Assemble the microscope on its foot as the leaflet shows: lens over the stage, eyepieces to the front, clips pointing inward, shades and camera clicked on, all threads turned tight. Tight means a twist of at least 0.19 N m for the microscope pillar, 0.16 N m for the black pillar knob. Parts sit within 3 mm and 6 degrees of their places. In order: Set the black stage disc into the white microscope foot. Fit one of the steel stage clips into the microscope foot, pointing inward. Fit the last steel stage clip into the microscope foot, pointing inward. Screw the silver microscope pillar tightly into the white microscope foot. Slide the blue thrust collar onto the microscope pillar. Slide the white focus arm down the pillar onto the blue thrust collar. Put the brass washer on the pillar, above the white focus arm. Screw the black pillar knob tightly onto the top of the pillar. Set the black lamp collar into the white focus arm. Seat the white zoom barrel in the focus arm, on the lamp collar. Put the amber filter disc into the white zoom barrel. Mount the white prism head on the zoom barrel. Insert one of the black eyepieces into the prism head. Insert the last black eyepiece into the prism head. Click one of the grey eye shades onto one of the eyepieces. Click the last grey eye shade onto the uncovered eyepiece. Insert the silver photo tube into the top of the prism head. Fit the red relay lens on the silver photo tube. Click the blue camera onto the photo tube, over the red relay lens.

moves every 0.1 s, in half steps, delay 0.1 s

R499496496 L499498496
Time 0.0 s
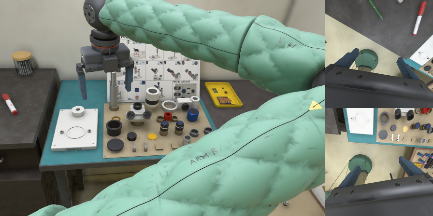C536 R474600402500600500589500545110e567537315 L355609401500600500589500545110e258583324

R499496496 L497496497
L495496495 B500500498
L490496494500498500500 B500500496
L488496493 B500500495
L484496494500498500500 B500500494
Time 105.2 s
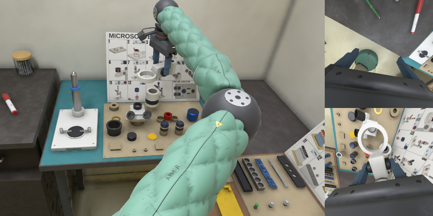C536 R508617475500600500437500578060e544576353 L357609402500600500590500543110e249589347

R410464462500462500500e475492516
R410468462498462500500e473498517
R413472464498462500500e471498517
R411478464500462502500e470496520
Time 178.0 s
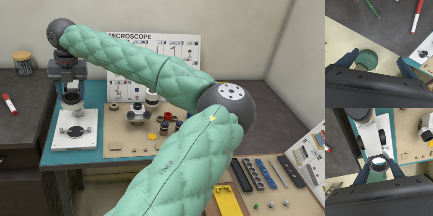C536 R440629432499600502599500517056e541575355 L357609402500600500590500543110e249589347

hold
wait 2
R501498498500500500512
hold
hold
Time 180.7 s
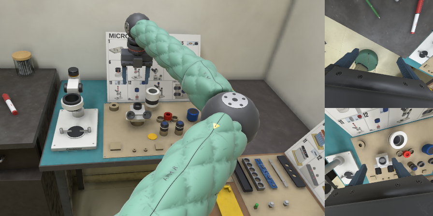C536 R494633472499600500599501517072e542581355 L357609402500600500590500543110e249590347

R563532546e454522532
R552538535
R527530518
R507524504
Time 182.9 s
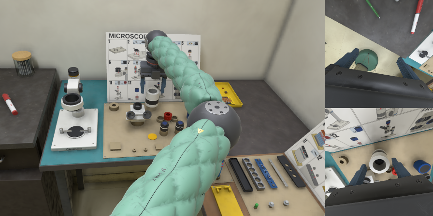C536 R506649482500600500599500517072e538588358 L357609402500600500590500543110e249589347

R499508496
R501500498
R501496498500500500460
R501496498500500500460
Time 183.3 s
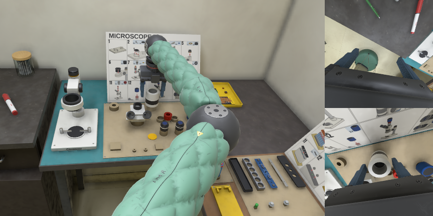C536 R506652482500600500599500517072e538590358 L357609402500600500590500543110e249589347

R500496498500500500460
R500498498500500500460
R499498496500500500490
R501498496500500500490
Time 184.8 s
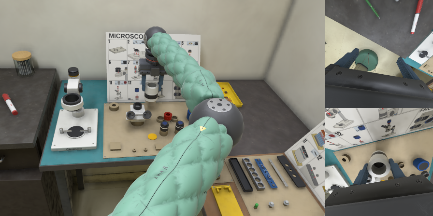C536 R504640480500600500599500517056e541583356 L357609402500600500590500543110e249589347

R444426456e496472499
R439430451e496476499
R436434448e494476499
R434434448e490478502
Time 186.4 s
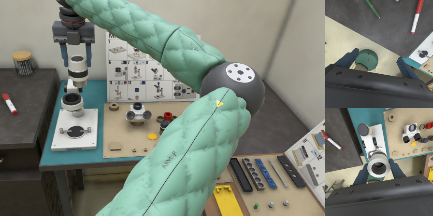C536 R444600435500600502599500517056e540562353 L357609401500600500590500543110e249589347

R486542487
R499526494
R501510496
hold
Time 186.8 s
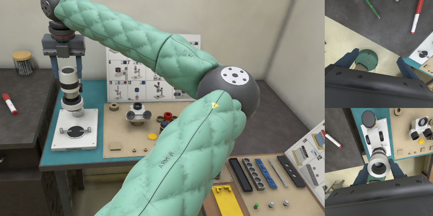C536 R440609432500600502599500517056e540566354 L357609402500600500590500543110e249589347

hold
hold
hold
hold
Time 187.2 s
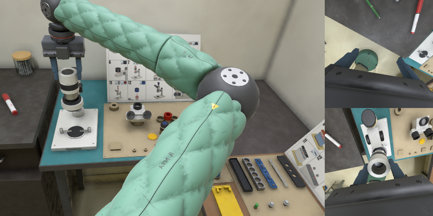C536 R439609432500600502599500517056e540566354 L357609402500600500590500543110e249589347

hold
hold
R503496497
R505496497
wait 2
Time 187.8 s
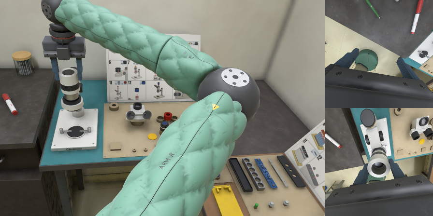C536 R440609432500600502599500517056e540566354 L357609402500600500590500543110e249589347

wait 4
R501498498
R501500498
R501500498
R501500498
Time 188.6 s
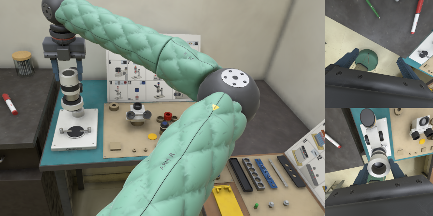C536 R440610432500600502599500517056e540566354 L357609402500600500590500543110e249589347

R501502498
R501500498
R501500498
R501500498
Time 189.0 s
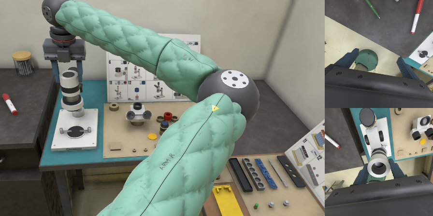C536 R440612432500600502599500517056e540567354 L357609402500600500590500543110e249589347

hold
hold
hold
R501502498
R500510498
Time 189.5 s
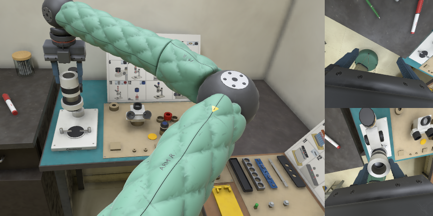C536 R440613432500600502599500517056e540568354 L357609402500600500590500543110e249589347

R499514496500500502500
R499514496
R501512498
R501506498
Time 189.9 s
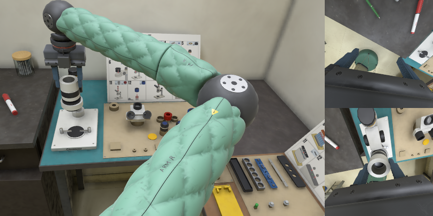C536 R439617432499600502599501517056e541570354 L357609402500600500590500543110e249589347

hold
hold
R501498498500500500510
hold
hold
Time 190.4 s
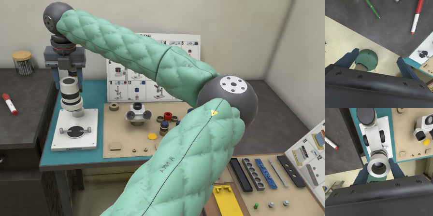C536 R439617432499600502599501517065e541570354 L357609402500600500590500543110e249589347

hold
hold
R501498498
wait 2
R501484498e491492504
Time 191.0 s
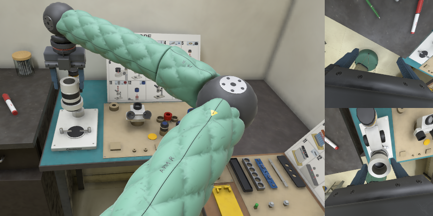C536 R439617432499600502599501517066e541570354 L357609402500600500590500543110e249589347

R503466495e489486505
R505440495500502500500e490482502
R510424498500508500500e490476500
R522432499500518500500e497478497
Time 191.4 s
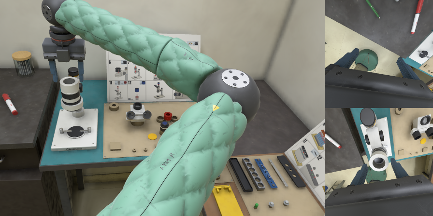C536 R440606432499600502599501514066e540564353 L357609402500600500590500543110e249590347

R537452499500528500500e506486492
R545478499500534502500e514498490
R544500502500536502485e516506490
R544512502500538500500
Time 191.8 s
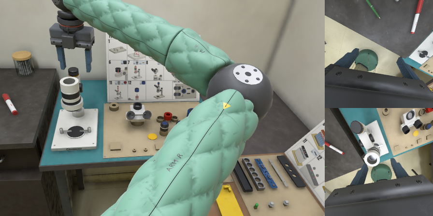C536 R448601432499600502599502490060e545562349 L357609402500600500590500543110e249589347

R544518502500538500500
R544522502500536500500
R546526501498536500500
R543528500498536500500
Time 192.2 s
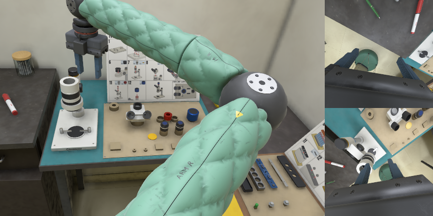C536 R458606433499600502593501462051e551564346 L357609402500600500590500543110e249590347

R546528501500538500500
R546526501500538500500e513512493
R544526502500536500500
R544524502500536500500
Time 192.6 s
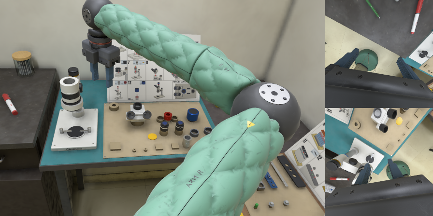C536 R466612434500600501580501440051e555566343 L357609402500600500590500543110e249590347

R544526502500536500500
R546526501500538500500
R546528501500538500500
R542526502500536500500e507514496
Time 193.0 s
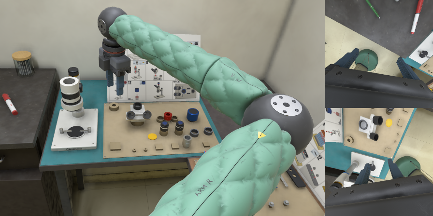C536 R477619434500600501557501418051e561570338 L357609402500600500590500543110e249589347

R542526502500536500500e509512494
R541526500500536500500e512516491
R541526500500536500500e511520493
R544526502500536500500e507518496
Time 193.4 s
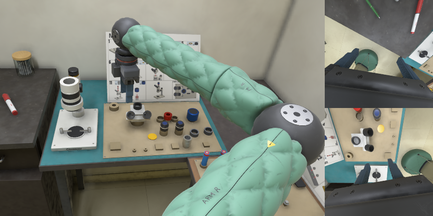C536 R485625435500600501535501406051e564571335 L357609402500600500590500543110e249589347

R544526502500536500500e507518496
R542526502500536500500e505516497
R544528502500538500500
R544530502500538500500
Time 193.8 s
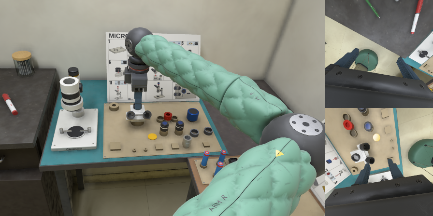C536 R496633436500600500504500400051e568575331 L357609401500600500590500543110e249590347

R542536502500536500500
R541548500500536500500
R541558500500536500500
R533566502500528500500e499526504
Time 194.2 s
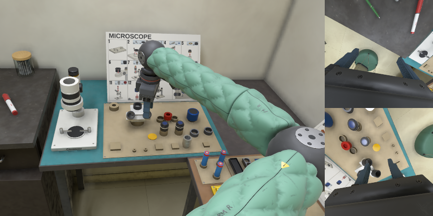C536 R505643437500600500476500403051e571580328 L357609402500600500590500543110e249590347

R525574500500522500500
R514572499502514500500
R506570499
R502552500
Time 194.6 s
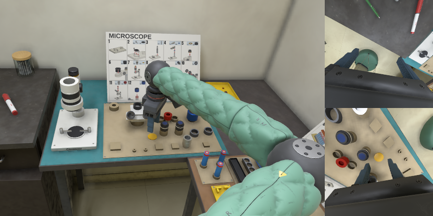C536 R509660437500600500465500406051e572586328 L357609402500600500590500543110e249590347

R500532498500500500500
R497514497e487506515
Le505498505
hold
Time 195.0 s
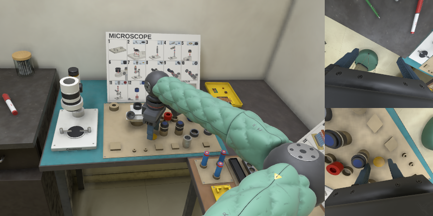C536 R509665437500600500465500406051e572587328 L358609402500600500590500543110e249589347

hold
hold
hold
R498496500
hold
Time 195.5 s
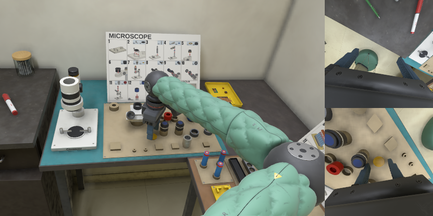C536 R509665437500600500465500406051e572587328 L357609402500600500590500543110e249589347

R498496499
hold
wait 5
R500504498
R500512498
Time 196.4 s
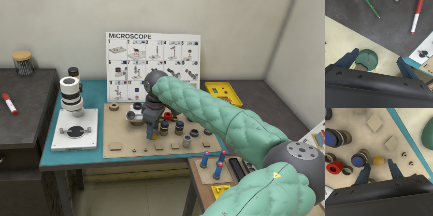C536 R509665437500600500465500406051e572587329 L357609402500600500590500543110e249589347

R500514498
R500512498
R499506496
R499500496
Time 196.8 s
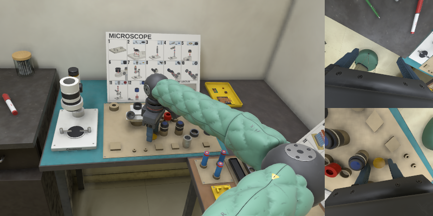C536 R509669437500600500465500406051e571589329 L357609402500600500590500543110e249589347

hold
R500498498500500500477
hold
R500496498
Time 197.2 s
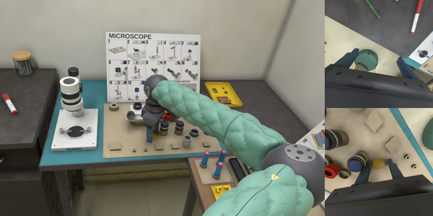C536 R509669437500600500465500406051e571589329 L357609401500600500590500543110e249589347

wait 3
R500496498500500500493
hold
hold
R500486498
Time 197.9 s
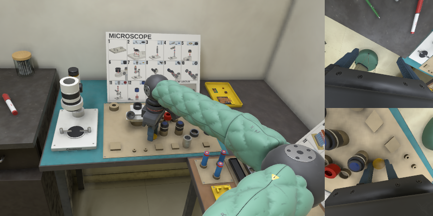C536 R509669437500600500465500406034e571589329 L357609402500600500590500543110e249589347

R500470498
R500444498
R500420498e493472506
R495402497e492466508
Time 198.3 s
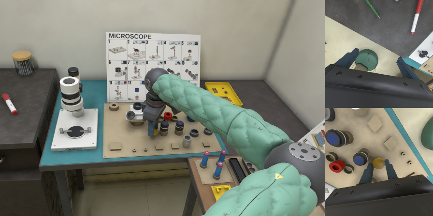C536 R509658437500600500465500406034e572585328 L358609402500600500590500543110e249589347

R489396497500496500500e488464511
R474400496500488500500
R462404495500484500500
R453422495500482500500
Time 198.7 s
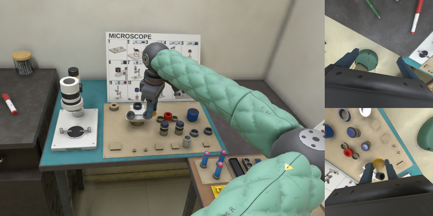C536 R505639437500600500471500404034e572578327 L357609401500600500590500543110e249588347

R453438495500480500500
R464460494500484500500
R478476495500490500500e482490519
R478480495500490500500
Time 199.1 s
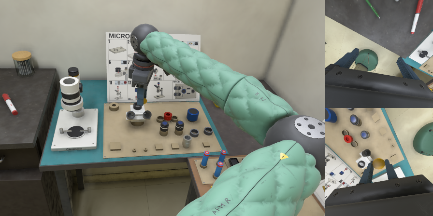C536 R497628436500600500483500401034e569574330 L357609402500600500590500543110e249588347

R468472495500486500500
R449462494502478500500
R430452492502472500500
R421450490500468500500e455480542
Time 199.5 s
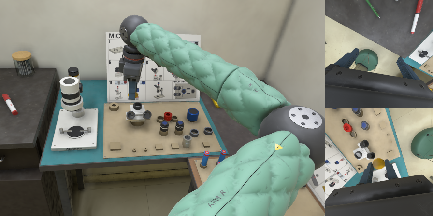C536 R486620435500600501500501400034e564570334 L357609402500600500590500543110e249588347

R416450492500464500500e451478543
R416454492500464500500e451484543
R420462491500466500500e452490540
R421468490502464501500e450490541
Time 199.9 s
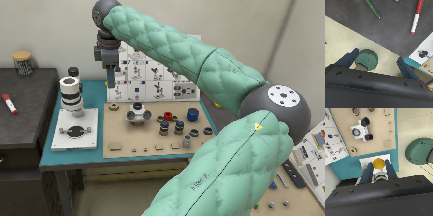C536 R467610434500600501527501404034e555564342 L357609402500600500590500543110e249588347

R420472491502464501500e448492541
R419474489500464500500
R419480489500466500500
R422492492500468500500
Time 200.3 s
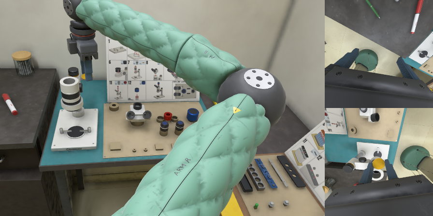C536 R449606432499600502552502414034e546562349 L357609402500600500590500543110e249588347

R433502494502470501500e453506534
R462514495502482501500
R489520497500494500500
R501514498
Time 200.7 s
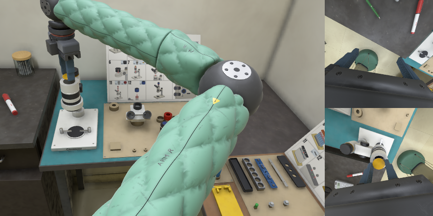C536 R439608432499600502563502423034e540562353 L357609402500600500590500543110e249588347

hold
hold
hold
hold
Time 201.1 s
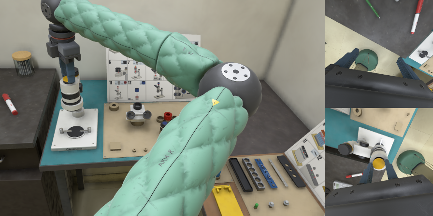C536 R439609432499600502564502423034e540563353 L357609402500600500590500543110e249588347

R503496497
R505496497
hold
R503498497
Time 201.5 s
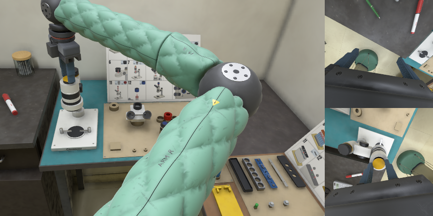C536 R439609432499600502564502423034e540563353 L357609402500600500590500543110e249588347

hold
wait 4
R501500498
R500504498
R500504498
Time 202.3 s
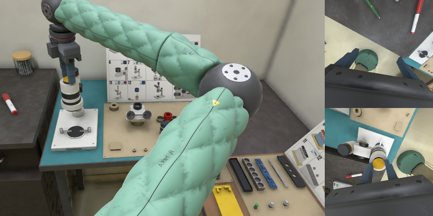C536 R439610432499600502564502423034e540563353 L357609402500600500590500543110e249588347

R501502498
R501502496
R501502496
hold
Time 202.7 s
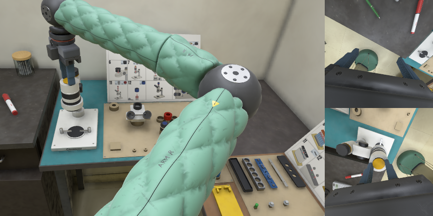C536 R439611431499600502564502423034e540564353 L357609402500600500590500543110e249588347

hold
R503498497500500500510
R503498497500500500508
hold
hold
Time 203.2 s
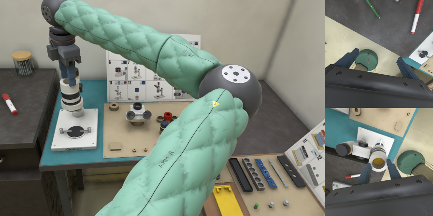C536 R439611431499600502564502423042e540564353 L357609402500600500590500543110e249588347

R502498500
hold
hold
R501498498
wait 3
R501484498
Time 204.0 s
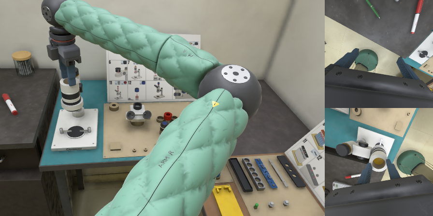C536 R439611432499600502564502423042e540564353 L357609402500600500590500543110e249588347

R506470499500498500500
R520462505500490500500
R532466513500484500532
R530480511500486500500
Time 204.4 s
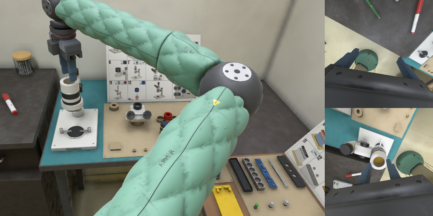C536 R442605433499600502567502426042e541562352 L357609402500600500590500543110e249588347

R525496508500488500500
R530506515500482500500e500510502
R543512523500476500500
R556518527500470500500
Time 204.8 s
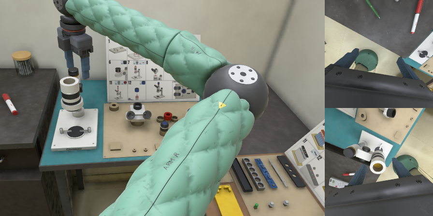C536 R448605437499600502577502436074e544563351 L357609402500600500590500543110e249588347

R565526531500466500500
R570532534501462498500
R568534535501462498500e505526503
R566542535500462500500
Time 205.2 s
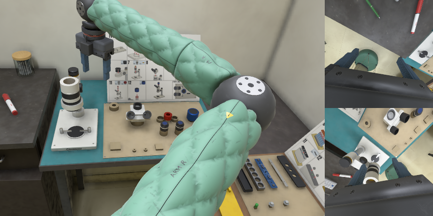C536 R462612444499600501591501458074e548569349 L357609402500600500590500543110e249588347

R566544535500464500500
R568554535500462498500
R566558535500462498500
R566564535502464500500e499540506
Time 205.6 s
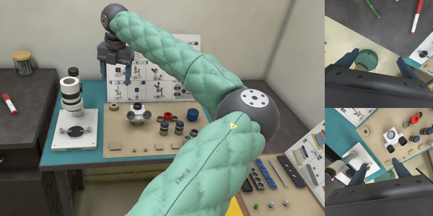C536 R477623452499600500599501486074e551576348 L357609402500600500590500543110e249588347

R566570533502464500500e498540507
R559570529500468500500e490536511
R549570525500472498500e487542514
R528550514501484498500e487534514
